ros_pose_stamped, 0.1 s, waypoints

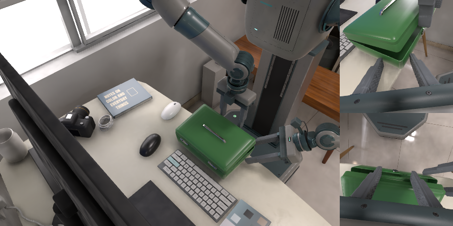R 392 59 95, -4 0 -100, 0 100 0, 70. L 423 177 31, 46 -67 -58, -83 -56 0, 64. Camera 983 407 875, -43 -51 -75, -73 68 -5
right_pose: {position: {x: 0.3923, y: 0.0595, z: 0.0950}, orientation: {x: -0.001, y: -1.000, z: 0.000, w: 0.019}}
right_gripper: {position: 0.0699}
left_pose: {position: {x: 0.4230, y: 0.1771, z: 0.0305}, orientation: {x: 0.785, y: -0.415, z: 0.406, w: 0.214}}
left_gripper: {position: 0.0643}

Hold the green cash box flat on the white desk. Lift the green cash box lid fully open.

right_pose: {position: {x: 0.3993, y: 0.0594, z: 0.1214}, orientation: {x: 0.000, y: -1.000, z: 0.000, w: 0.001}}
right_gripper: {position: 0.0598}
left_pose: {position: {x: 0.4239, y: 0.1756, z: 0.0309}, orientation: {x: 0.785, y: -0.414, z: 0.407, w: 0.217}}
left_gripper: {position: 0.0633}
